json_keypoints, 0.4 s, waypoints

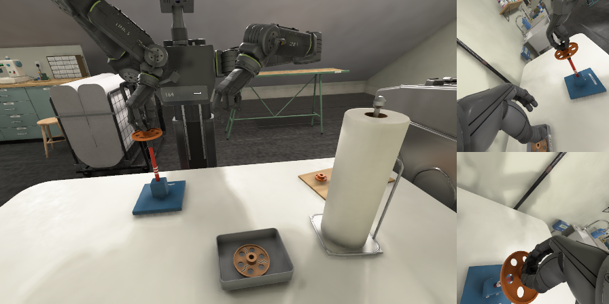R 420 -84 281, -1 2 -100, 78 -63 -2, 18, tips 14 23 104, 21 51 106, 6 56 105, -8 36 47, -18 35 42. L 501 163 322, 0 0 -100, -49 87 0, 38, tips 13 -14 105, 20 -64 106, 5 -64 105, -9 -34 56, -18 -32 50. Base. Camera 1041 133 487, -89 4 -45, 7 100 -4
{"right": {"points": [421.9, -86.5, 401.3, 405.5, -72.2, 281.8, 435.1, -96.0, 280.9], "thumb": [14.0, 22.7, 103.9], "index": [21.3, 50.9, 105.5], "middle": [5.5, 55.7, 105.1], "ring": [-8.0, 35.6, 47.1], "little": [-18.2, 35.2, 42.5]}, "left": {"points": [501.4, 163.6, 442.4, 486.6, 188.5, 322.4, 515.1, 138.0, 322.4], "thumb": [12.6, -13.7, 104.8], "index": [20.0, -64.4, 105.5], "middle": [5.4, -64.3, 105.5], "ring": [-8.5, -33.8, 55.5], "little": [-18.3, -32.3, 49.9]}, "base": [0.0, 0.0, 0.000]}

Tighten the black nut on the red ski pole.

{"right": {"points": [417.7, -87.0, 401.6, 417.4, -75.1, 281.6, 417.9, -98.1, 281.5], "thumb": [12.0, 33.1, 101.0], "index": [19.2, 43.2, 102.7], "middle": [4.9, 47.2, 102.3], "ring": [-8.2, 34.9, 47.9], "little": [-17.9, 34.7, 42.7]}, "left": {"points": [500.7, 162.1, 443.0, 486.0, 187.2, 323.0, 514.7, 136.4, 323.0], "thumb": [12.7, -13.8, 104.9], "middle": [5.4, -64.3, 105.4], "ring": [-8.6, -33.9, 55.2], "little": [-18.0, -32.1, 49.2]}, "base": [0.0, 0.1, 0.000]}
